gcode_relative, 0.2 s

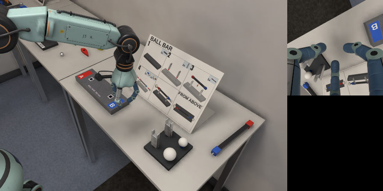R 390 -373 198, -12 5 -99, 97 21 -11, 37, tips 0 -28 146, 23 13 146, -22 13 146. Base. Camera -116 -734 820, 63 34 -70, 47 -88 0

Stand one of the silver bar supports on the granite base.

G91 G1 X0.7 Y-43.9 Z-13.9 A-1.2 B-1.4 C-8.2 S39.9
